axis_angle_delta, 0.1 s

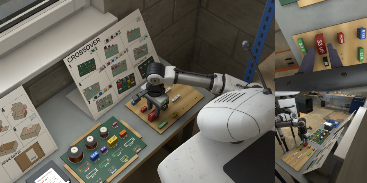R 616 -120 838, 0 0 -100, 99 11 0, 31. Base. Camera -130 546 2180, 50 -39 -77, -61 -79 0

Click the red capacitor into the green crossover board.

position: -0.1 0.1 -0.9; rotation: -0.85 0.51 -0.08 0.1
